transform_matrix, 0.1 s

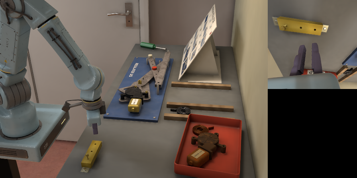R 417 -94 87, 0 0 -100, -36 93 0, 16. Base. Camera 769 -1007 727, -19 87 -46, 98 20 -4
matrix: -0.934 -0.357 0.001 0.417 -0.357 0.934 0.002 -0.094 -0.002 0.002 -1.000 0.087; gripper: 0.016
base: 0.000 0.000 0.000

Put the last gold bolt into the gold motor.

matrix: -0.980 -0.198 0.002 0.411 -0.198 0.980 0.002 -0.144 -0.002 0.002 -1.000 0.079
